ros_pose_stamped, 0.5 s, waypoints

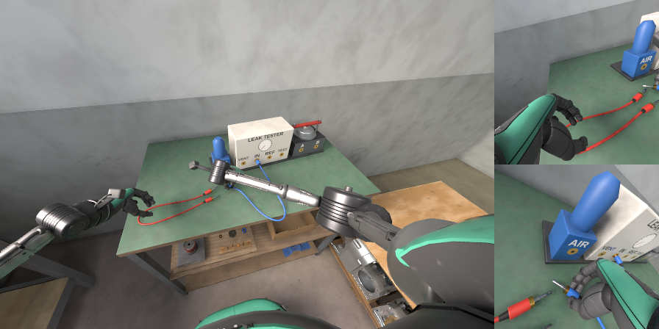R 553 -72 836, 4 5 -100, 83 -55 1, 10, tips 15 35 124, 23 60 125, 6 59 125, -10 40 60, -21 40 55. L 480 211 889, 5 -42 -91, -100 -10 -1, 27, tips 15 -26 124, 24 -67 125, 6 -68 125, -10 -40 66, -21 -39 59. Base. Camera 104 -22 1383, 70 -20 -69, -26 -96 1
right_pose: {position: {x: 0.5531, y: -0.0722, z: 0.8358}, orientation: {x: -0.880, y: -0.474, z: -0.028, w: 0.012}}
right_gripper: {position: 0.0098}
right_thumb: {thumb_x: 0.0148, thumb_y: 0.0347, thumb_z: 0.1241}
right_index: {index_x: 0.0232, index_y: 0.0596, index_z: 0.1253}
right_middle: {middle_x: 0.0065, middle_y: 0.0595, middle_z: 0.1250}
right_ring: {ring_x: -0.0097, ring_y: 0.0399, ring_z: 0.0601}
right_little: {little_x: -0.0210, little_y: 0.0399, little_z: 0.0545}
left_pose: {position: {x: 0.4797, y: 0.2108, z: 0.8891}, orientation: {x: 0.722, y: -0.657, z: 0.162, w: 0.144}}
left_gripper: {position: 0.0269}
left_thumb: {thumb_x: 0.0152, thumb_y: -0.0256, thumb_z: 0.1242}
left_index: {index_x: 0.0237, index_y: -0.0673, index_z: 0.1250}
left_middle: {middle_x: 0.0061, middle_y: -0.0677, middle_z: 0.1251}
left_ring: {ring_x: -0.0098, ring_y: -0.0403, ring_z: 0.0663}
left_little: {little_x: -0.0209, little_y: -0.0391, little_z: 0.0594}
base: {forward: 0.0000, left: 0.0000, turn_left: 0.000}

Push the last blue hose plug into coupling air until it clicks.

right_pose: {position: {x: 0.5555, y: -0.0716, z: 0.8928}, orientation: {x: -0.924, y: -0.379, z: -0.009, w: 0.055}}
right_gripper: {position: 0.0000}
right_thumb: {thumb_x: 0.0170, thumb_y: 0.0507, thumb_z: 0.1190}
right_index: {index_x: 0.0222, index_y: 0.0513, index_z: 0.1227}
right_middle: {middle_x: 0.0060, middle_y: 0.0518, middle_z: 0.1219}
right_ring: {ring_x: -0.0097, ring_y: 0.0413, ring_z: 0.0565}
right_little: {little_x: -0.0212, little_y: 0.0410, little_z: 0.0522}
left_pose: {position: {x: 0.4798, y: 0.2108, z: 0.8890}, orientation: {x: 0.722, y: -0.657, z: 0.162, w: 0.144}}
left_gripper: {position: 0.0267}
left_thumb: {thumb_x: 0.0153, thumb_y: -0.0256, thumb_z: 0.1242}
left_index: {index_x: 0.0237, index_y: -0.0674, index_z: 0.1250}
left_middle: {middle_x: 0.0061, middle_y: -0.0679, middle_z: 0.1252}
left_ring: {ring_x: -0.0098, ring_y: -0.0402, ring_z: 0.0663}
left_little: {little_x: -0.0215, little_y: -0.0391, little_z: 0.0589}
